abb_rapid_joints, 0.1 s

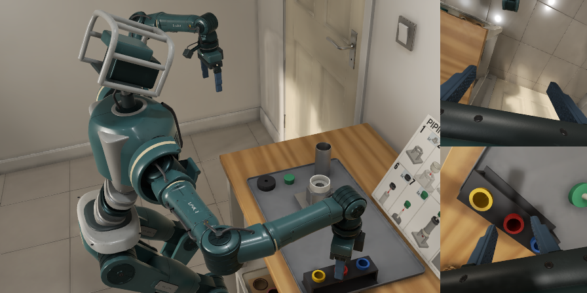R joints 117 89 -112 88 -89 96 -136, 371 -563 854, -1 1 -100, 71 70 0, 52. L joints 135 51 -105 113 -57 98 -119, 362 206 1024, 0 0 -100, 0 100 0, 110. Torso joints 257. Base. Camera -156 -1205 1805, 28 77 -58, 91 -40 -8
T_ROB_R: MoveAbsJ [116.7,89.0,-111.8,87.9,-89.4,95.5,-135.9], vmax, fine, tool0;
T_ROB_R: g_MoveTo 51.9;
T_ROB_L: MoveAbsJ [134.9,50.6,-105.0,112.8,-56.5,98.1,-119.1], vmax, fine, tool0;
T_ROB_L: g_MoveTo 110.0;
Set_torso [257.5];
Set_base [0.0,0.0,0.0];

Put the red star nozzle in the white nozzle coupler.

T_ROB_R: MoveAbsJ [115.8,89.1,-112.3,88.0,-89.4,94.2,-136.0], vmax, fine, tool0;
T_ROB_R: g_MoveTo 48.5;
Set_base [-0.1,0.0,0.0];
